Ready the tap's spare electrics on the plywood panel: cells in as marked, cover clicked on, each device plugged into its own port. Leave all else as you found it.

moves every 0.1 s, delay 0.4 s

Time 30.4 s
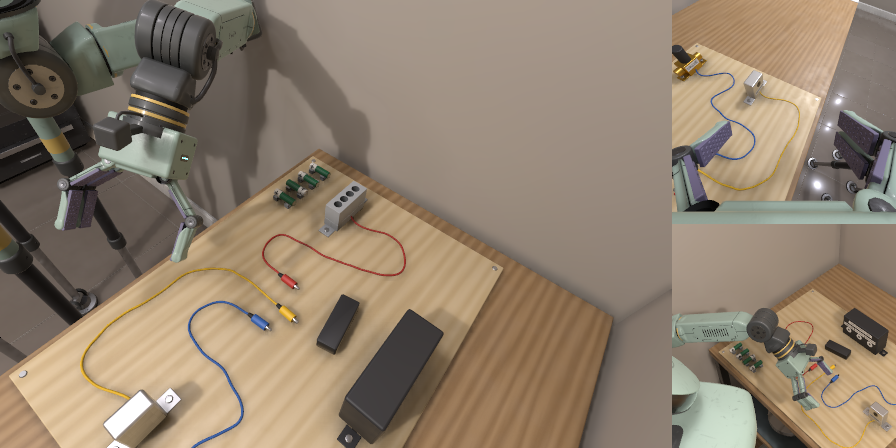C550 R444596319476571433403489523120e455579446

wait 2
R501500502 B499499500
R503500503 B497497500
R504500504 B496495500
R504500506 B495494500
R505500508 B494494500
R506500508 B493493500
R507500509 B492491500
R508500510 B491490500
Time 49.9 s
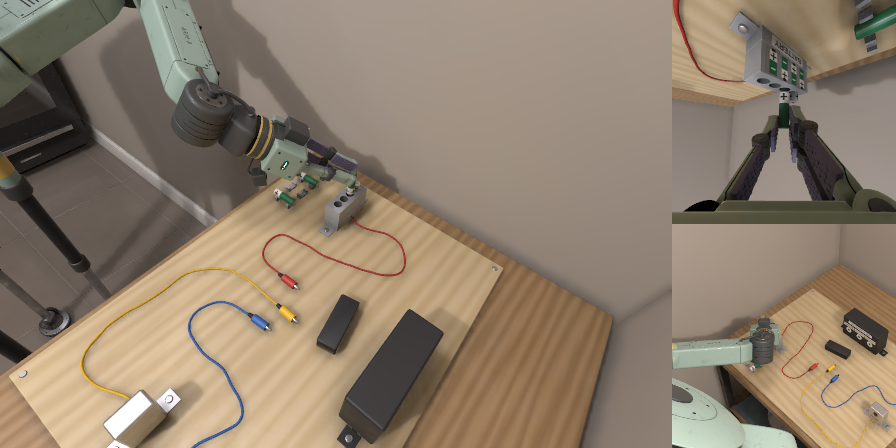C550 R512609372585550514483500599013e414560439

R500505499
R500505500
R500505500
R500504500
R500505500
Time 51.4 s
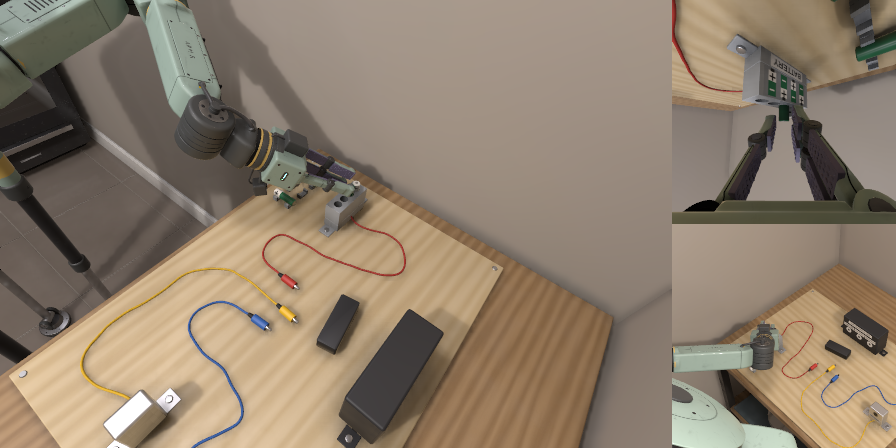C550 R512615372586550514483500599020e415563439

R494476501496498501503
R488477506483492503500
R485486512468486504500
R484496516460481506500
R485503518458477508500
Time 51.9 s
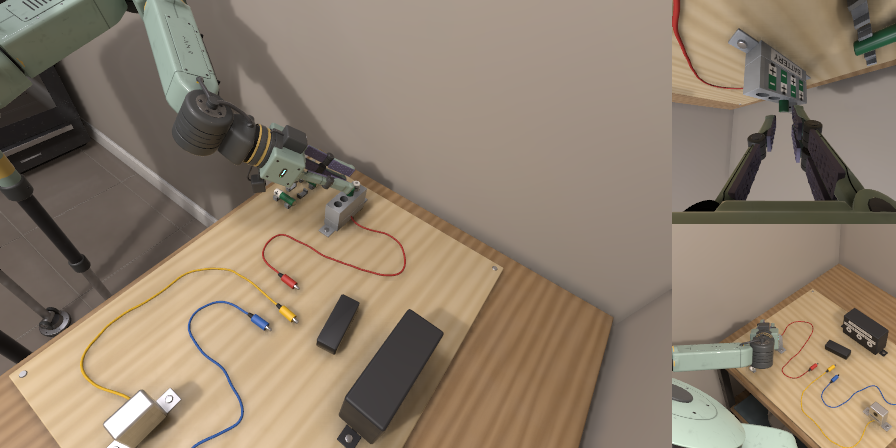C550 R510610372585551514482502598021e413560440

R485506518458475509500
R485506518460474510500
R485506518462473511500
R486506518463473513500
R486506518464471514500e487529504
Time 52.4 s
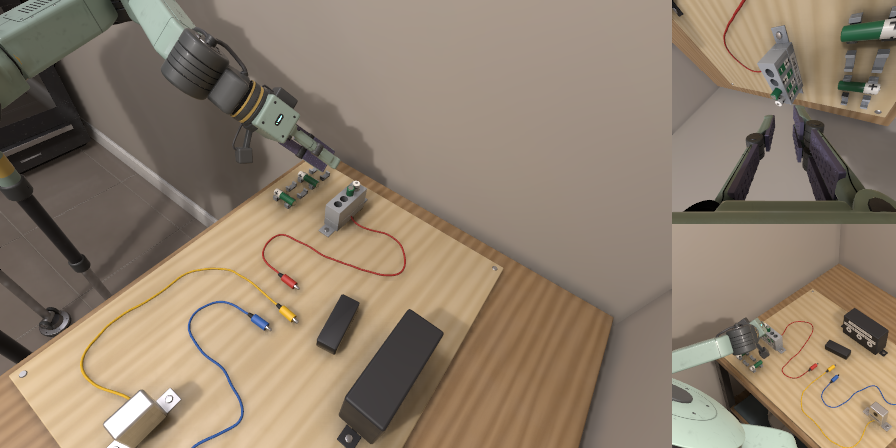C550 R503607379575566503451553569023e403571448

R485506518466470516500
R485506517467469518500
R486506518468468519500
R486507517472469519500
R488509515476472518500
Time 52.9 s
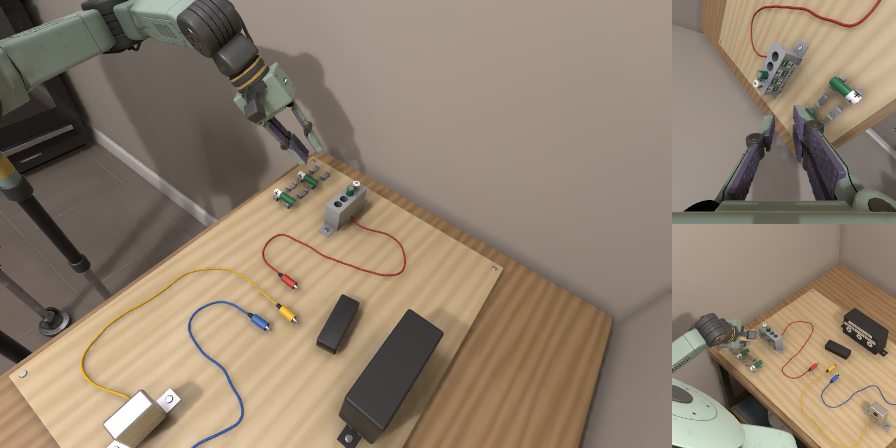C550 R494611390558580485419555481023e392591454

R494516509483479514500
R500522502490488509500
R502519499496495504500
R502513498499498501500
R501506499
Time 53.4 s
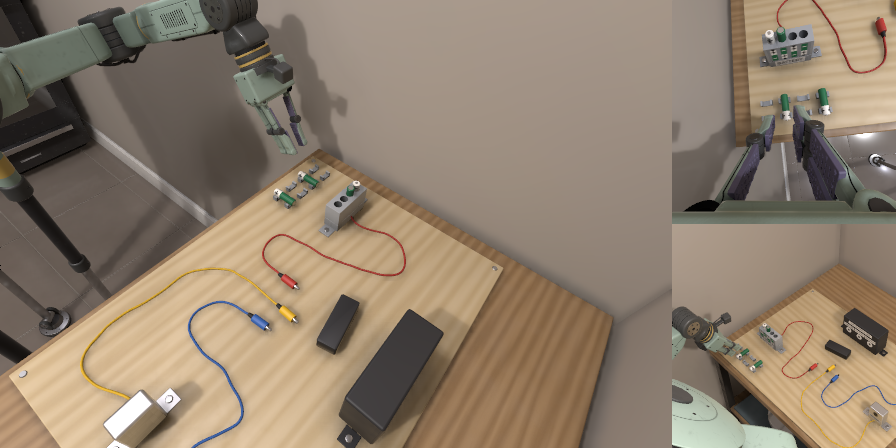C550 R488615398542586471433508426023e388597454

R501502500
hold
hold
hold
R504508497500500500495
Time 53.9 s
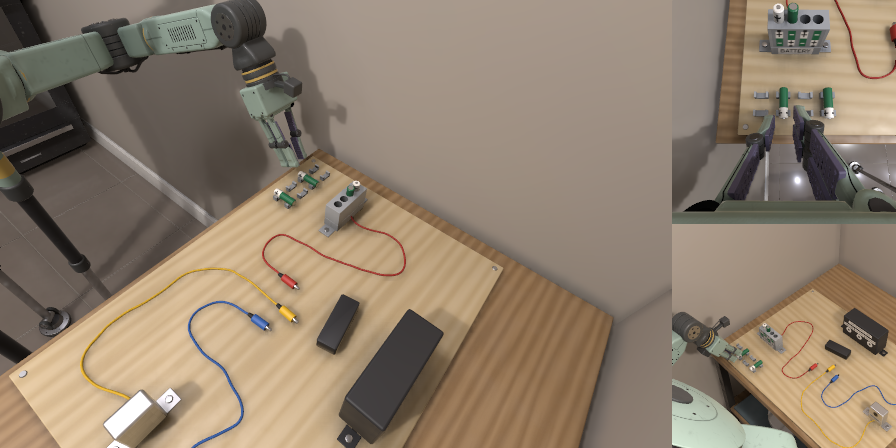C550 R488622398540587469439500421023e388601454

R508516494
R508517494
R505512496
R502505498
hold
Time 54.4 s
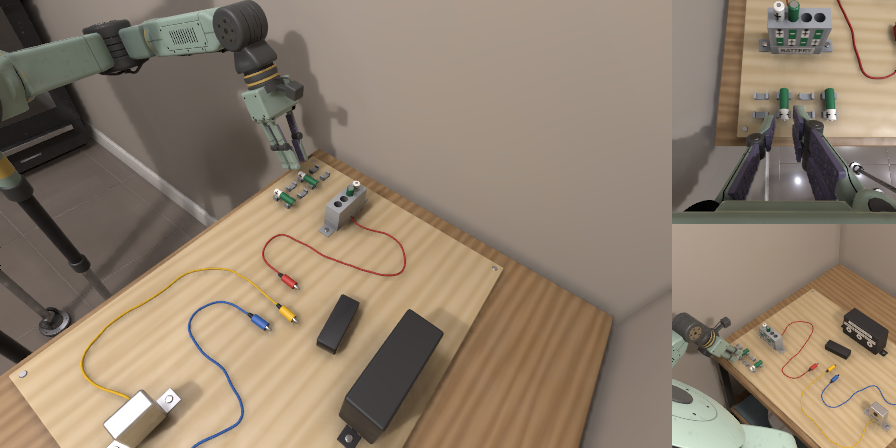C550 R490626397539587469439500421018e389603453

R501501500500500500491
R501501500500500500491
R500501500500500500490
R500501499
hold
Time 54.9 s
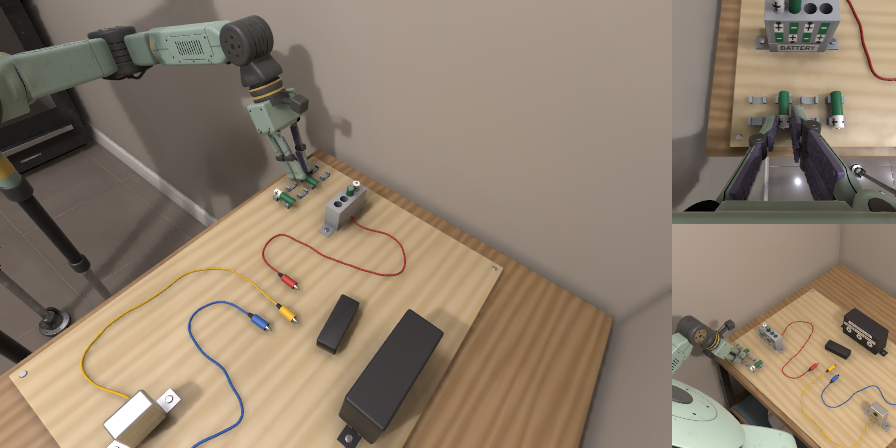C550 R491629396540587469439500421017e390604452

hold
hold
hold
R500488499500501500500
R501476499502503499500
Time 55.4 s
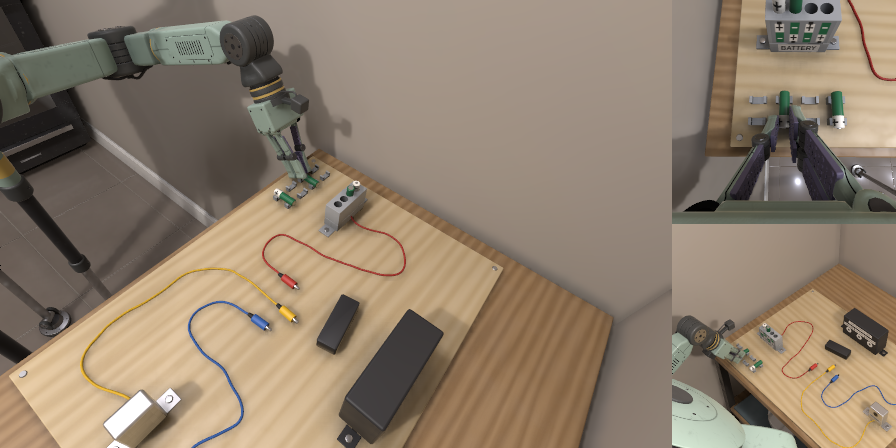C550 R491629396540587469439500421013e390604452

R505470496510512492500
R509471491518522485500
R511479488525528481500
R513486487529532480500
R512490485531532482500
